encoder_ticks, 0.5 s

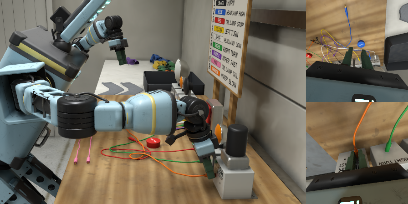R joints 129 60 -98 79 88 -71 20, 632 -450 45, 32 1 -95, 0 100 1, 10. L joints 155 88 -85 125 111 -104 13, 363 393 218, 23 -14 -96, 50 87 0, 26. Torso joints 338. Base. Camera 388 -1275 519, 8 95 -30, 100 -7 3
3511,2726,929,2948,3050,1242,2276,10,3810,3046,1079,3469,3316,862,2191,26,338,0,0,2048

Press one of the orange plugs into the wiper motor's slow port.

3510,2749,933,2987,3031,1257,2298,0,3810,3046,1079,3469,3316,861,2191,26,338,1,0,2049
